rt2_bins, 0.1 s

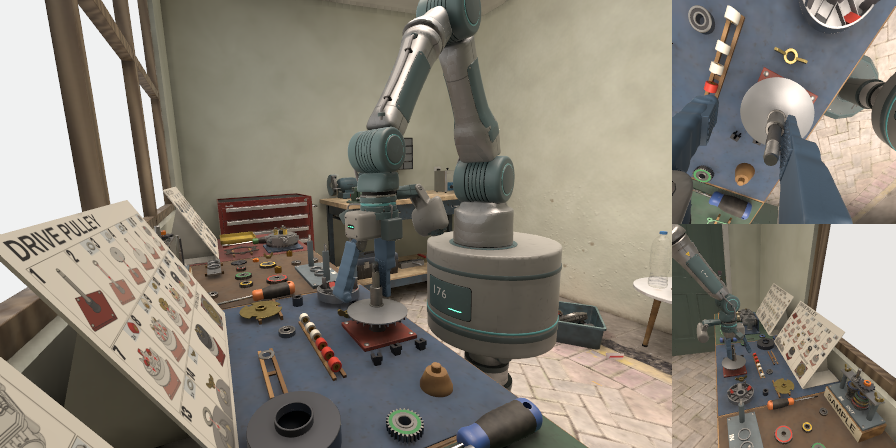R 466 132 82, 0 0 -100, -100 -8 0, 75. Base. Camera 789 606 300, -44 -88 -16, -89 46 -5

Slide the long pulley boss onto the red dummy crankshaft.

0 128 128 130 128 128 128 42 128 128 128
